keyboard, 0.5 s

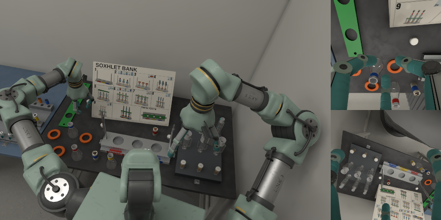R 136 577 410, 0 100 0, -95 0 31, 142, tips 0 -82 147, 71 41 147, -71 41 147. L -320 871 768, 0 100 0, 93 0 36, 37, tips 0 27 147, 23 -13 147, -23 -13 147. Base. Camera 1008, 8 74 67, 99 -10 0

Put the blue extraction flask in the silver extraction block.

L> a37 f5 s58
